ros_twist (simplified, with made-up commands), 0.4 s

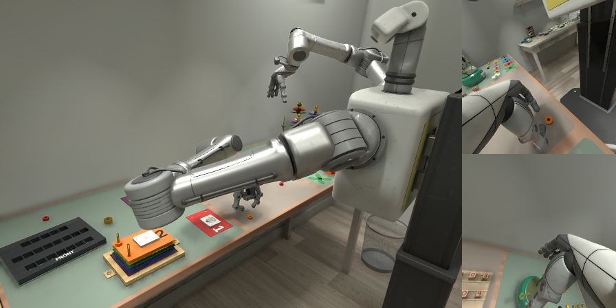R 602 -305 318, 0 0 -100, 87 -49 0, 104, tips 9 -10 133, 25 112 135, 7 113 135, -11 113 131. L 389 118 31, -22 6 -97, 27 96 0, 15, tips 16 -28 122, 18 -73 124, 7 -47 80, -11 -44 71. Base. Camera -161 834 569, 62 -70 -36, -73 -68 5

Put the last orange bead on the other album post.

right_twist: {linear: {x: 0.000, y: 0.000, z: 0.000}, angular: {x: 0.00, y: 0.00, z: 0.00}}
right_gripper: {position: 0.104}
right_thumb: {thumb_x: 0.000, thumb_y: 0.000, thumb_z: 0.000}
right_index: {index_x: 0.000, index_y: 0.000, index_z: 0.000}
right_middle: {middle_x: 0.000, middle_y: 0.000, middle_z: 0.000}
right_ring: {ring_x: 0.000, ring_y: 0.000, ring_z: 0.000}
left_twist: {linear: {x: -0.014, y: 0.004, z: -0.012}, angular: {x: 0.00, y: 0.00, z: 0.00}}
left_gripper: {position: 0.012}
left_thumb: {thumb_x: 0.000, thumb_y: -0.010, thumb_z: -0.003}
left_index: {index_x: 0.000, index_y: 0.010, index_z: -0.002}
left_middle: {middle_x: 0.000, middle_y: 0.000, middle_z: 0.000}
left_ring: {ring_x: 0.000, ring_y: 0.000, ring_z: -0.003}
cmd_vel: {linear: {x: 0.000, y: 0.000}, angular: {z: 0.000}}
